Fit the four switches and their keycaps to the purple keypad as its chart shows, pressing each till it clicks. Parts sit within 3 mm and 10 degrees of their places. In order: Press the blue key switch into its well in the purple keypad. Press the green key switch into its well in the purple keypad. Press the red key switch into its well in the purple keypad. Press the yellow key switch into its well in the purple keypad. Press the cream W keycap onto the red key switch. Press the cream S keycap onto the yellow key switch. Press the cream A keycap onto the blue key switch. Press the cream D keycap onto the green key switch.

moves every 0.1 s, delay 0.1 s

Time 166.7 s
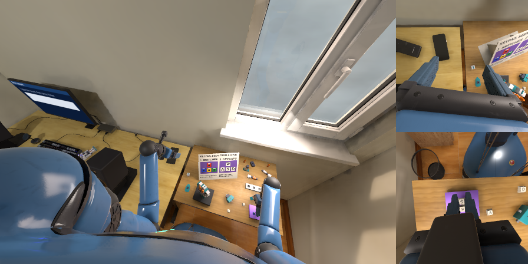C549 R588724285492589455401497511023e560654240 L460670357525585546588500453094e450655259

R493496510498470500500
R493498510498468499500
R493499511499468499500
R492499510499468499500
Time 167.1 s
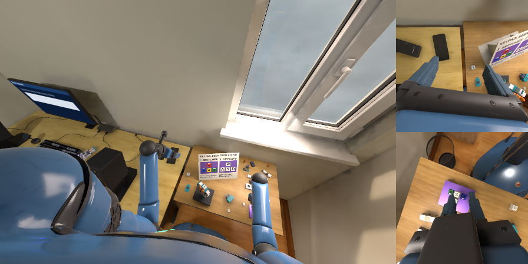C549 R585722289514588454406497467030e557654240 L460670357525585546588500453094e451655258

R492500511499468498500
R492501511499468498500
R491502512500468499500
R491504512500468499500
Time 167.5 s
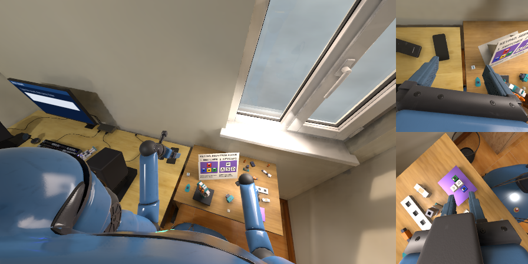C549 R581722294537586465433498425030e555655236 L460670357525585546588500453094e451655259

R491506512500469498500
R492507511501473498500
R494509508501478499500
R496511506500484500500
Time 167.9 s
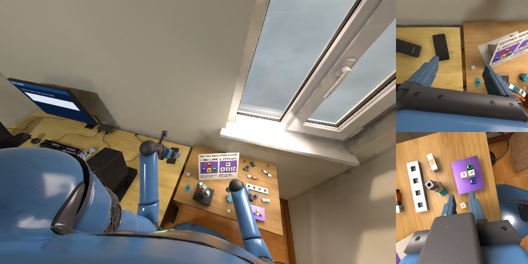C549 R577725299551585486474500403030e554655230 L460670357525585546588500453094e451655259

R497512503500490500500
R498510501
R499507500500499500500
R500503501
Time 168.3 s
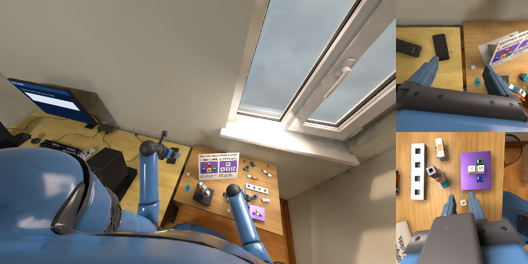C549 R576730301553585495491500400030e554655228 L460670357525585546588500453094e451655259

hold
hold
R500505500
R500510500500499500500
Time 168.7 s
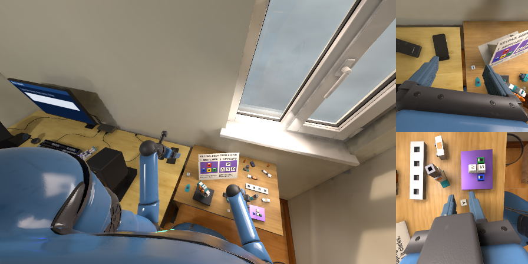C549 R576730301553585495491500400030e554655228 L460670357525585546588500453094e451655258

R500510500
R500509500
R500507500
R500505501
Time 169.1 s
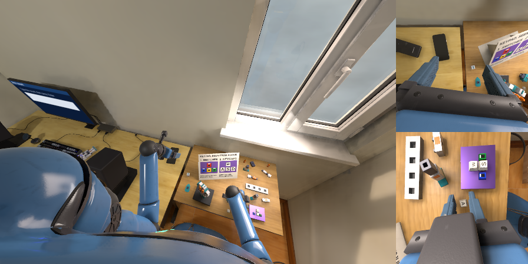C549 R576735301553585495492500400030e554655230 L460670357525585546588500453094e451655258

R500503501
hold
hold
R500500499500500500480
R500500499
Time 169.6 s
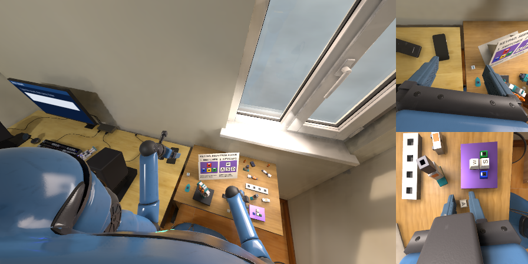C549 R576736301553585496492500400030e554655231 L460670357525585546588500453094e451655258

hold
hold
hold
hold
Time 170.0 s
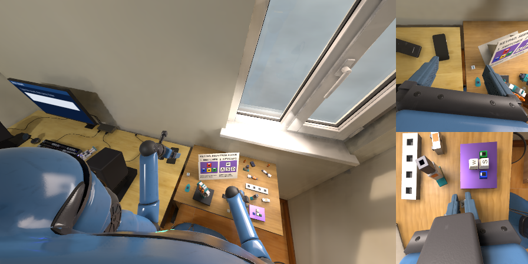C549 R576736301553585496492500400015e554655231 L460670357525585546588500453094e451655259

hold
R500499500500500500495
hold
R500500500
hold
R500499500
R500496500
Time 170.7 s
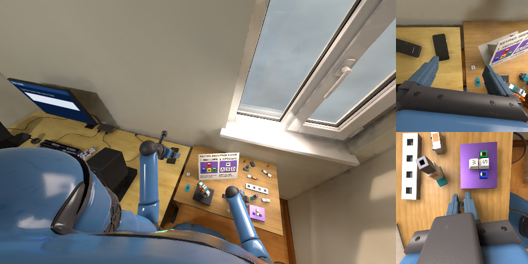C549 R576736301553585496492500400014e554655231 L460670357525585546588500453094e451655259

R500492500
R500487500
R501482501500498500500
R504478504500490500500
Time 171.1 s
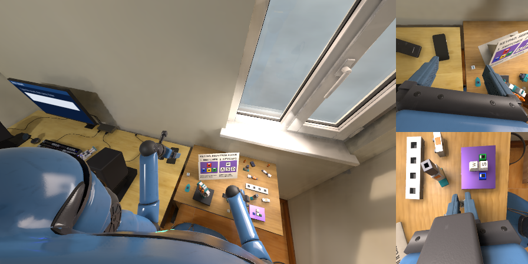C549 R576733301553585496492500400014e554655229 L460670357525585546588500453094e451655258

R507475508500481501500
R509477512500473502500
R510481515500468502500
R510484515499466502500
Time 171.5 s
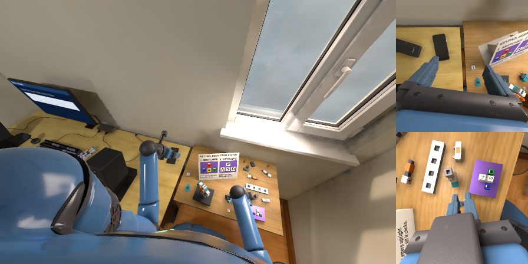C549 R579723305550586510519500402014e555655221 L460670357525585546588500453094e451655258

R509486513499466502500
R507489512499467502500
R506490511498469502500
R505492509497470502500
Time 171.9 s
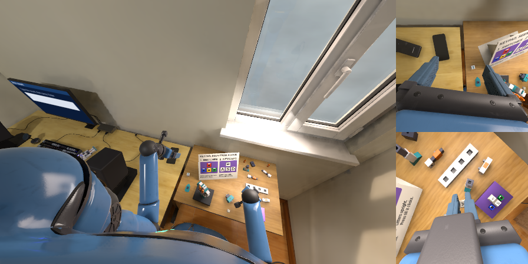C549 R582717311536588531565500424014e553654214 L460670357525585546588500453094e450655259

R504493508497470501500
R504493507497470501500
R504494506496469501500
R503496503495467501500
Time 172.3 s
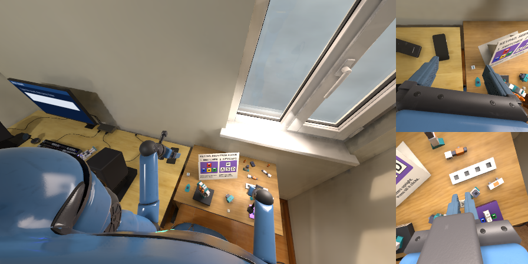C549 R584713315517590540592500461014e550654215 L460670357525585546588500453094e451655259

R502498500495465500500
R502499495496465500500
R501500490498465500500
R501502483500465500500
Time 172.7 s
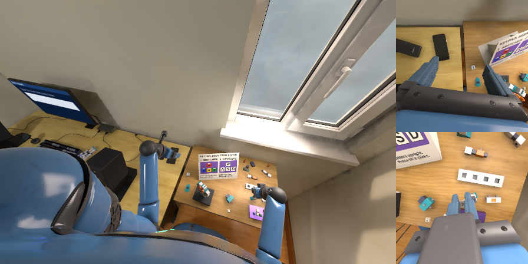C549 R586712314495593537599500513014e551655222 L460670357525585546588500453094e451655258

R500504477502466501500
R499507473504466502500
R497509471505465504500
R495511471505465505500
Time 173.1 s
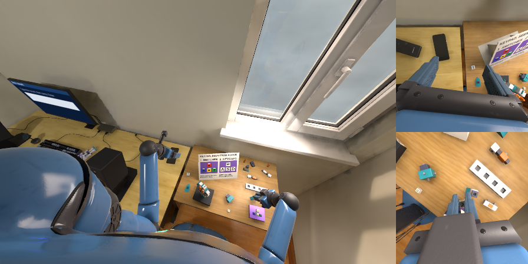C549 R586714305475591532579500561014e551655224 L460670357525585546588500453094e451655259

R494513472504466505500
R494515475503471505500
R494515480502476504500
R495516487501484503500
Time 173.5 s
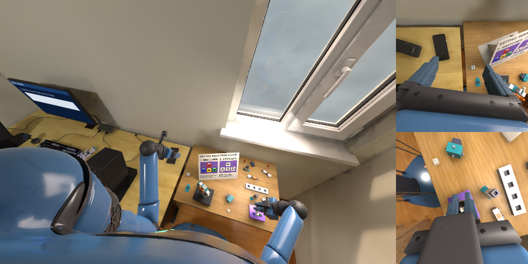C549 R583720293454586521540499592014e552655227 L460670357525585546588500453094e450655258

R498515492500491501500
R499512496
R500508499500499500500
R500504500
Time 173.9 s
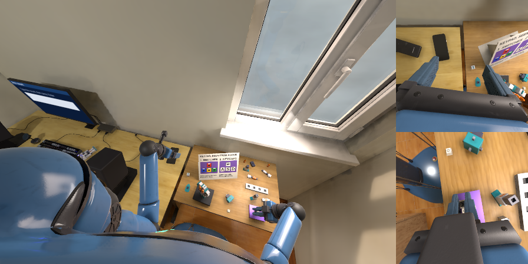C549 R582726289449585513524499597014e555655229 L460670357525585546588500453094e450655258

hold
hold
hold
R500501500501500501500
R500502500503500501500
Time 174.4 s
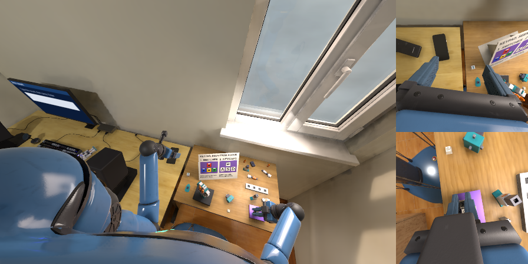C549 R582727289449585513524499597014e555655229 L460670357525585546588500453094e451655258

R500503500
R500504500
R500504500
R500504500
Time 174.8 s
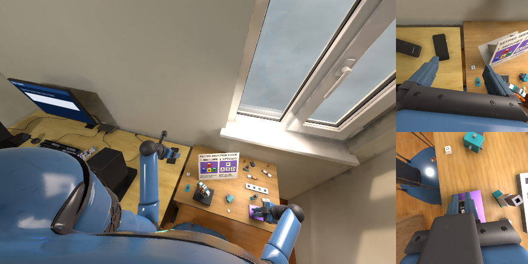C549 R582729289448584516524497597014e555655229 L460670357525585546588500453094e451655259

R500504500
R500503500
R500503500
R500503500
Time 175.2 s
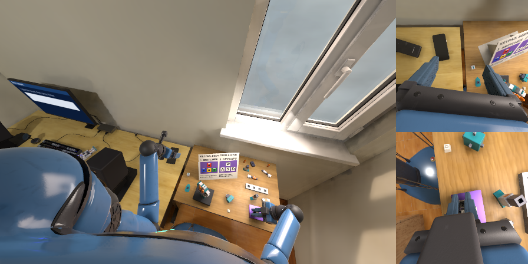C549 R582730289448584515524497597014e556655229 L460670357525585546588500453094e451655258

R500503500
R500503500
hold
hold
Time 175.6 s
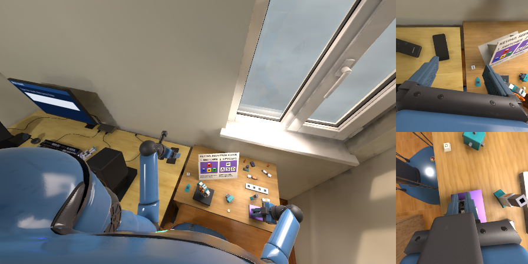C549 R582731289448584515524497597014e556655230 L460670357525585546588500453094e451655259

hold
R500499500500500501514
R500496500500500501505
hold
hold
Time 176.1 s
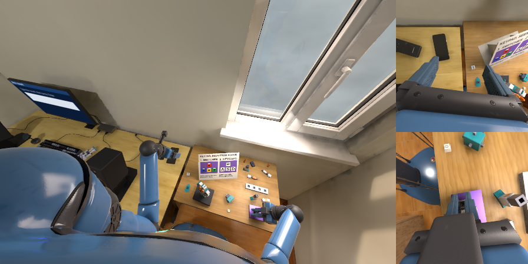C549 R582730289447583516524497597022e556655230 L460670357525585546588500453094e450655258

R499499499
hold
hold
hold
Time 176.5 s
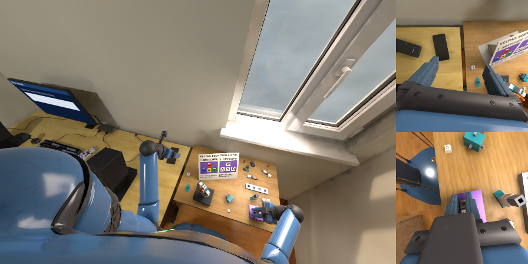C549 R582730289447583515524497597019e556655230 L460670357525585546588500453094e451655259

R500496500
R500492501
R499487502
R498482505500500500511
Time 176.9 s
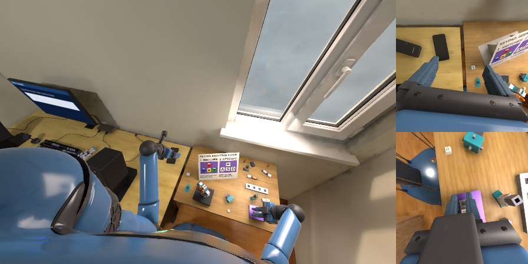C549 R582727289447583515524497597019e555655229 L460670357525585546588500453094e450655258

R493480516
R487481529500501500500
R479485540499502500500
R470489543499502500500
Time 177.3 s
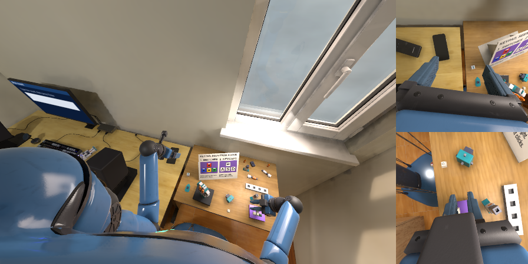C549 R577719298448584516525498597030e555655230 L460670357525585546588500453094e451655259

R458494530499503500500
R450500511500504500500
R450507487500503500500
R457512468500503500500
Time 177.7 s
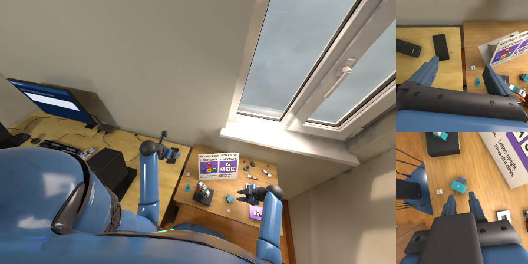C549 R558718307449585516529499596030e554655228 L460670357525585546588500453094e450655258

R468516464500502500500
R478518470500501500500
R487518482
R494518491
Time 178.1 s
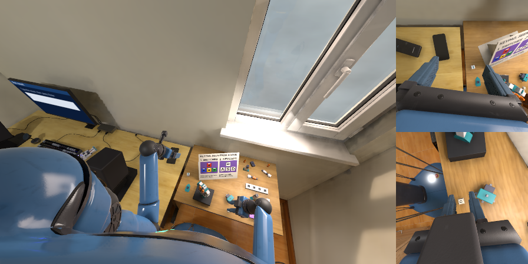C549 R545725295450585517531500595030e549654213 L460670357525585546588500453094e451655259

R498514497
R500508499
R500503500
hold
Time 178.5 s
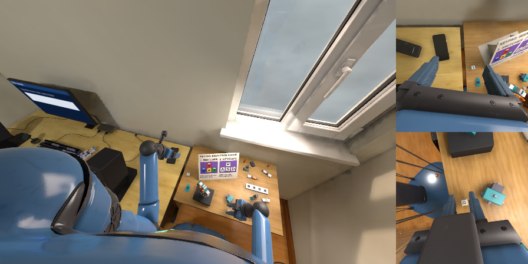C549 R544730292450585517531500595030e548653212 L460670357525585546588500453094e450655258

hold
hold
R500505500500498500500
R500509500500497500500
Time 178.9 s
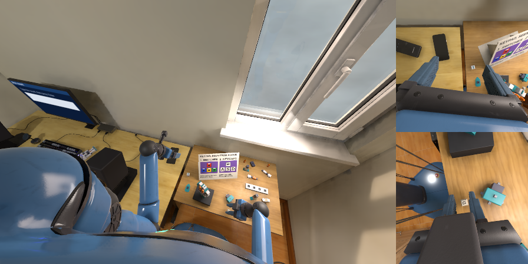C549 R544731293450585517531500595030e548653212 L460670357525585546588500453094e451655259

R500510500500497500500
R500510500
R500508500
R500505500
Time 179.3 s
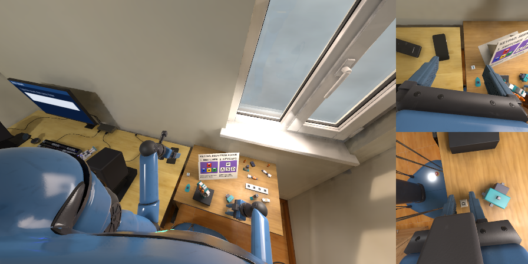C549 R544735293449585515528500596030e549654215 L460670357525585546588500453094e451655258

R500502500
hold
R500500499499500500480
hold
